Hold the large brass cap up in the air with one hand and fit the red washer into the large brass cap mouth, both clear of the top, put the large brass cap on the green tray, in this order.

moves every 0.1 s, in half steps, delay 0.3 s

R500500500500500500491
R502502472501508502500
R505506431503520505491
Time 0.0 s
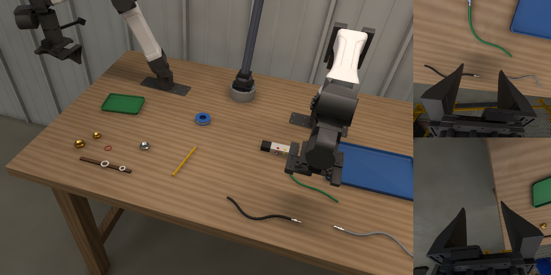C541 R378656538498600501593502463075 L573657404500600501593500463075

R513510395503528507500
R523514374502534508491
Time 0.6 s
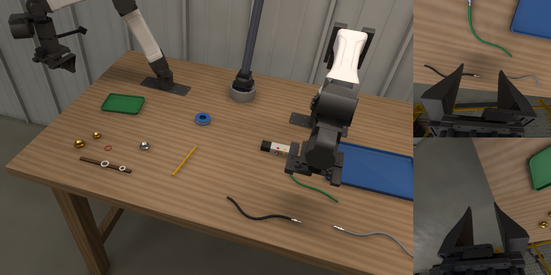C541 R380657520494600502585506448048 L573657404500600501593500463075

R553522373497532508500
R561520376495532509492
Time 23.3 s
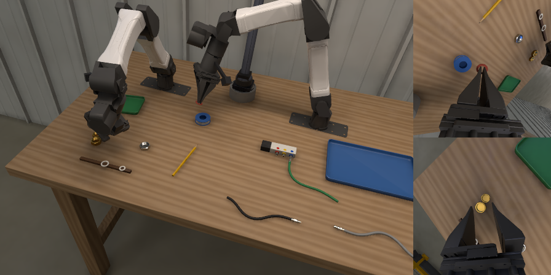C541 R419667457461589524564508576040 L498656477462590481409459489004

R498536492510484502500
R500530496
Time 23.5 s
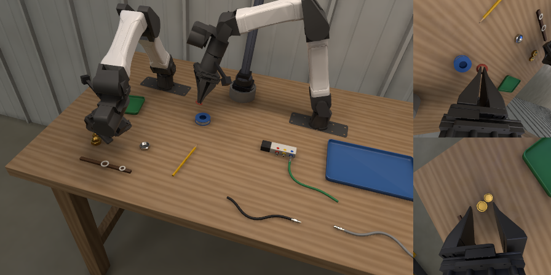C541 R418667455457587523554505584044 L498656477462590481409459489004

R499518498503496501500
R500506500
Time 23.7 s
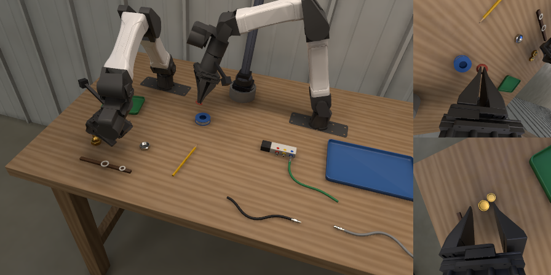C541 R418668454453586522545502589044 L498656477462590481409459489004

hold
R503506501
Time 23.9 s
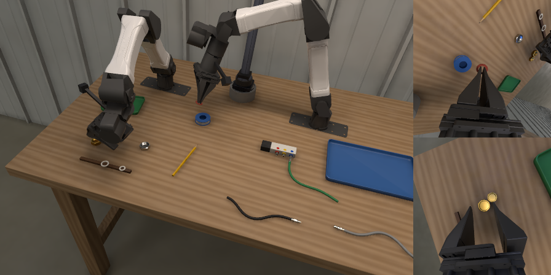C541 R418671453453585523543500590044 L498656477462590481409459489004

R504522500501500502500
R507536501500502504497
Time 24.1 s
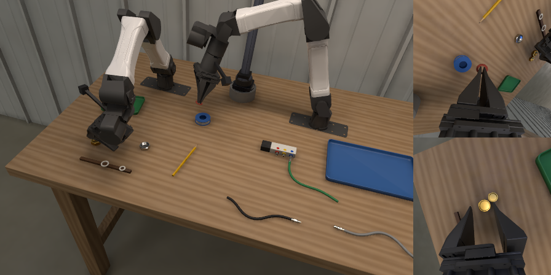C541 R418672453452585522543500590044 L498656477462590481409459489004

R506538499
R506530499
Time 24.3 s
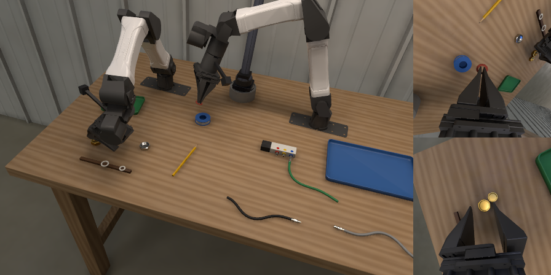C541 R418672453452585522543500590044 L498656477462590481409459489004

R504518500501500502500
hold
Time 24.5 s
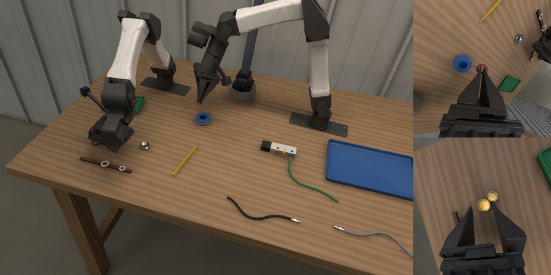C541 R418674453452585522543501590041 L498656477462590481409459489004

R501506502
hold
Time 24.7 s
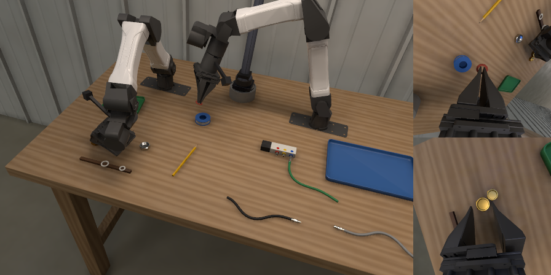C541 R419677453451584522544501590041 L498656477462590481409459489004

R501506502
R499512503
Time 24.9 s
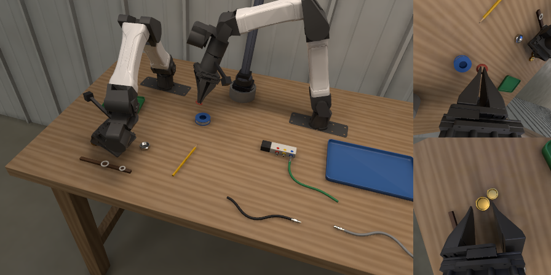C541 R419678453451584522544502590041 L498656477462590481409459489004

R500518504
R500522504
R500522504
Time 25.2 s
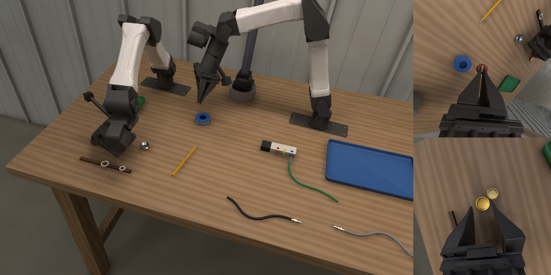C541 R419678453451584522544502590041 L498656477462590481409459489004

R499520503
R499514503
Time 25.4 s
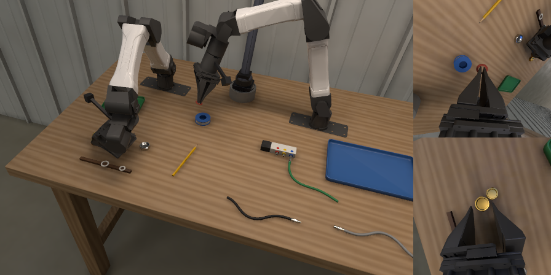C541 R419679454451584522544502590041 L498656477462590481409459489004

hold
R498506501
